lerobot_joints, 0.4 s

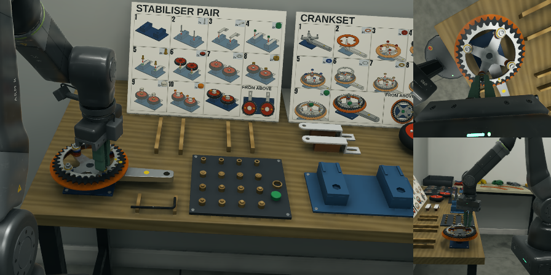R joints 11 28 110 0 42 -75, 403 -131 81, 1 0 -100, 90 -43 0, 9. Torso joints 478. Base. Camera -441 -231 737, 81 -11 -57, -10 -99 5
{"j1.pos": 10.9, "j2.pos": 27.6, "j3.pos": 110.1, "j4.pos": 0.4, "j5.pos": 42.0, "j6.pos": -75.4, "grip.pos": 8, "t1.pos": 478.1, "forward.pos": 0.0, "left.pos": 0.0, "turn_left.pos": 0.0}

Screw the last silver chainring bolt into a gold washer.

{"j1.pos": 10.8, "j2.pos": 27.7, "j3.pos": 110.1, "j4.pos": 0.1, "j5.pos": 42.0, "j6.pos": -24.8, "grip.pos": 0, "t1.pos": 478.0, "forward.pos": 0.2, "left.pos": 0.2, "turn_left.pos": 0.0}
